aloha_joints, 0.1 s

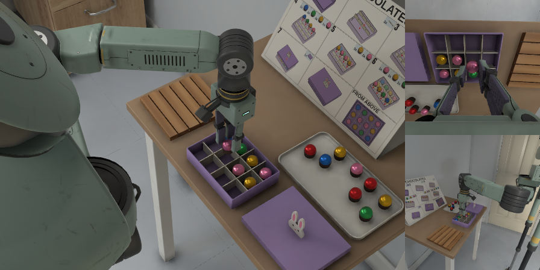R joints -84 99 86 121 81 89 142, 606 157 83, 0 0 -100, -1 100 0, 25. Torso joints 616. Base. Camera 99 -472 1054, 36 53 -76, 82 -57 0
[-1.463, 1.721, 1.504, 2.117, 1.410, 1.549, 2.476, 0.21, 0.616, 0.000, 0.000, 0.000]

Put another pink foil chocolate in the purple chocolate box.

[-1.463, 1.717, 1.515, 2.120, 1.420, 1.544, 2.476, 0.20, 0.616, 0.000, 0.000, 0.000]
